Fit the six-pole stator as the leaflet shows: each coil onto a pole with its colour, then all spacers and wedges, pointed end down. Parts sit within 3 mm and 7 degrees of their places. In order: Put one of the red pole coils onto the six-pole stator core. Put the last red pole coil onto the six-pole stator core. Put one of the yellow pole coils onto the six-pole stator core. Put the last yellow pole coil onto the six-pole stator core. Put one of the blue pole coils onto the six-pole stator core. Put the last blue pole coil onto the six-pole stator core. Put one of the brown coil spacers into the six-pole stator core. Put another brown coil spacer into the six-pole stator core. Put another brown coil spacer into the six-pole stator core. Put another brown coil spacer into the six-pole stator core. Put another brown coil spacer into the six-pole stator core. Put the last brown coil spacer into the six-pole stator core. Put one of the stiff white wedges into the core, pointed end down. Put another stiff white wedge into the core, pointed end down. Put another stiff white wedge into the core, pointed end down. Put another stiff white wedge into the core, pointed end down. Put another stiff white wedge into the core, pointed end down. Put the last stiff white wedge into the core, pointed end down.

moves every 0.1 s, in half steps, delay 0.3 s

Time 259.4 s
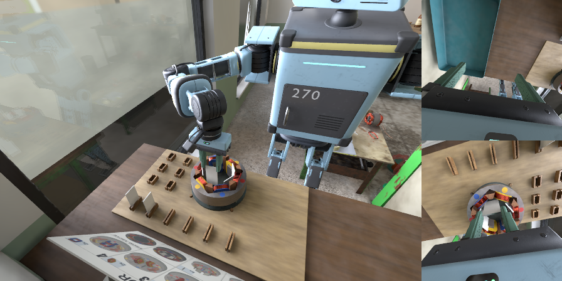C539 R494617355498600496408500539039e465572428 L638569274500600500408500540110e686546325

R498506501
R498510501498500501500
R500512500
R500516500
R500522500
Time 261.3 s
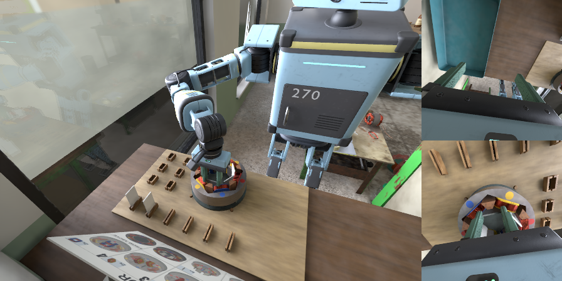C539 R494634355498600495408500539039e466579430 L638569274500600500408500540110e686546325

hold
hold
hold
R500482500500498500500
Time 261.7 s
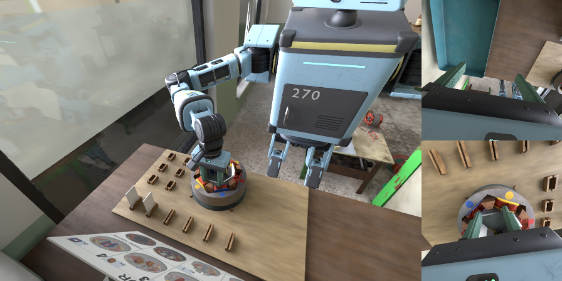C539 R493634355498600495408500539045e466579430 L638569274500600500408500540110e686546325

R497464499500496500500
R479458494500484500500
R459468490502466499500
R434482485502446499500
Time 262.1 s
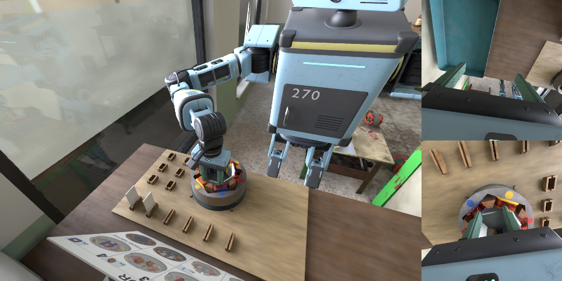C539 R493631355498600495407500538045e465578430 L638569274500600500408500540110e686546325

R416494481502430499500
R407502479502422499500
R407502477503420501500
R407502477503420501500
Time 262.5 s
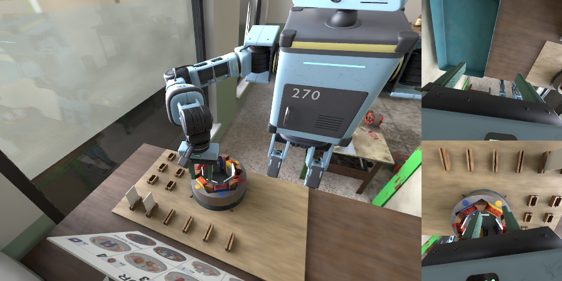C539 R480626352500600496400500502045e465575430 L638569274500600500408500540110e686546325

R407500477503420501503
R409502479501422502500
R414502479501426504500
R421504481501432504500
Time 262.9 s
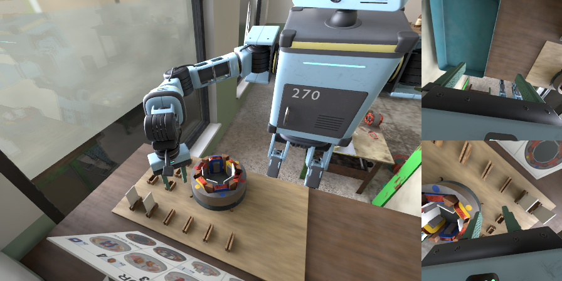C539 R460626348502600498416501446048e466574425 L638569274500600500408500540110e686546325

R434508483501442504500
R457516489499462503500
R479520494499480503500
R493516498
